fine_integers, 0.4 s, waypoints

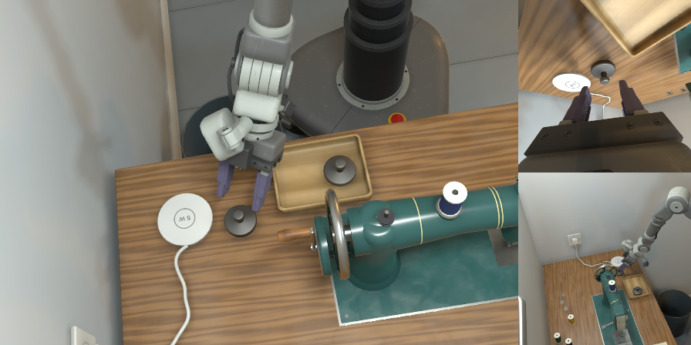R 625 125 72, 56 12 -82, -21 98 0, 52. Camera 874 479 1056, -27 -33 -91, -60 79 -10
62480,12505,7211,-2630,25249,830,5203

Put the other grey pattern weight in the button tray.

64931,13054,3503,-2665,25254,809,5203
